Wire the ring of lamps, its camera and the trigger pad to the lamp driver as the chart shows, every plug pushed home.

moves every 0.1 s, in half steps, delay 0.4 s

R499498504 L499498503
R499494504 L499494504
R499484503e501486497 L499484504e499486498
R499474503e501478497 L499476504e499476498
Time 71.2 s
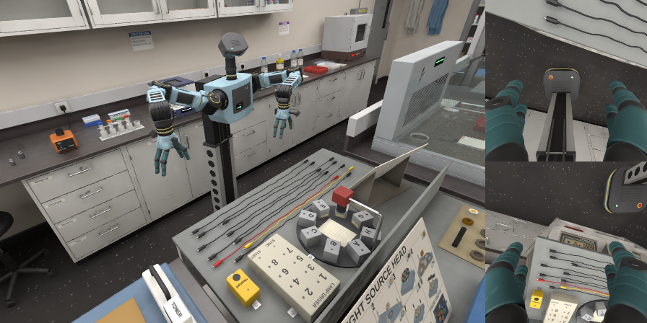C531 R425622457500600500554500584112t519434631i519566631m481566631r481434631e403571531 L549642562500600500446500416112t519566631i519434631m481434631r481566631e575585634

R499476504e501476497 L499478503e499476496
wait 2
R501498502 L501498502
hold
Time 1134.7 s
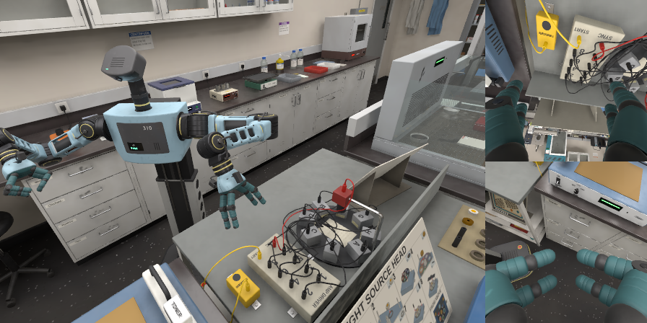C531 R320618412553575460457483411023t519481609i519520609m481519609r481481609e272623492 L497623386539584462562507578112t518567631i519434631m481434631r481566631e519593469

L541490560515506508500
L541490560515506508500
L541488560516506509500
L541488558516506509500
L538490555513504508500
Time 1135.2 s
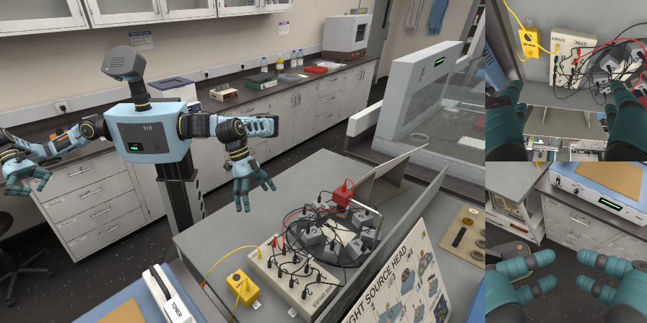C531 R320618412553575460457483411023t519481609i519520609m481519609r481481609e272623492 L506620399530590468566504575112t518567631i519434631m481434631r481566631e521598481

L526494540510502505500
hold
L504498507
hold
hold
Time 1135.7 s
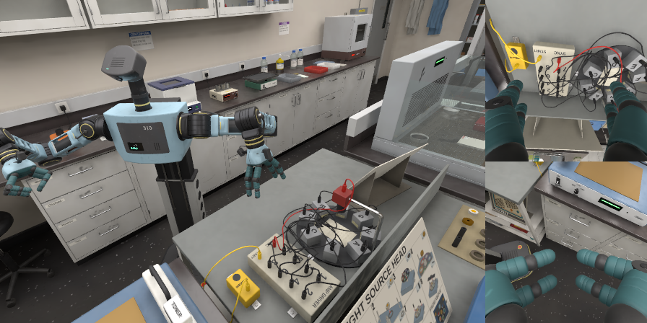C531 R320618412553575460457483411023t519481609i519520609m481519609r481481609e272623492 L515618413522595477570501572112t518567631i519434631m481434631r481566631e520602490

L510498516496488495500
L518498530493478492500e496498533
L524498538492470490500e496492544
L524498540492470490500e494492540
L526498540492470490500e493492542
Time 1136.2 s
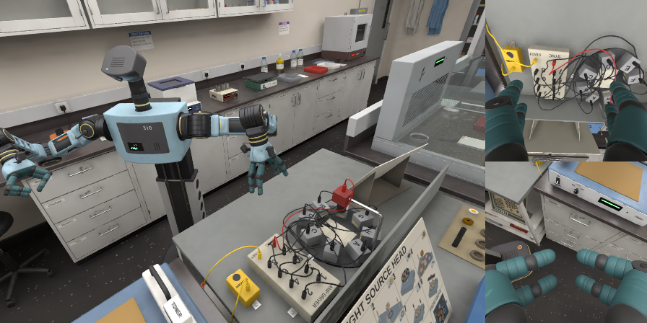C531 R320618412553575460457483411023t519481609i519520609m481519609r481481609e272623492 L517618415521596479570500571112t518567631i519434631m481434631r481566631e520602491

L523498537494470489500e494490538
L517498526496480493500e494490527
hold
hold
hold
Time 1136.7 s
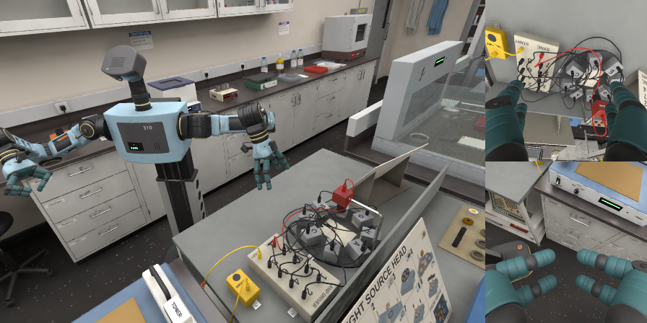C531 R320618412553575460457483411023t519481609i519520609m481519609r481481609e272623492 L522618423533592480552500585112t518567631i519434631m481434631r481566631e519601502

hold
hold
hold
hold
hold
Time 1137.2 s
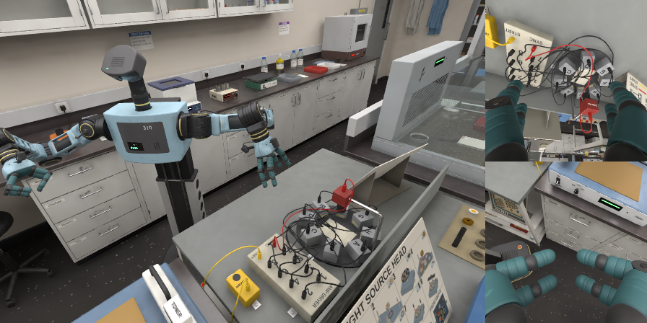C531 R320618412553575460457483411023t519481609i519520609m481519609r481481609e272623492 L524617425536591481546500589112t518567631i519434631m481434631r481566631e518601503

hold
hold
hold
hold
hold
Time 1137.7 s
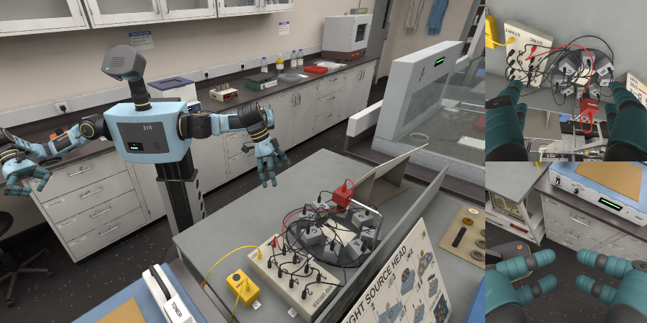C531 R320618412553575460457483411023t519481609i519520609m481519609r481481609e272623492 L524617425536591481546500589112t518567631i519434631m481434631r481566631e518601503

done
